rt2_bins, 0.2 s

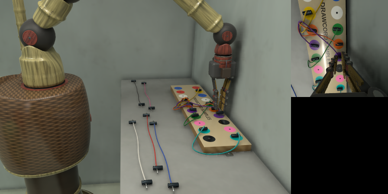R 674 -315 71, 4 -1 -100, 96 -29 4, 14. Base. Camera 56 -1056 475, 35 86 -37, 93 -37 0

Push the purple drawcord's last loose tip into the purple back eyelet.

0 128 128 127 128 128 128 229 128 128 128
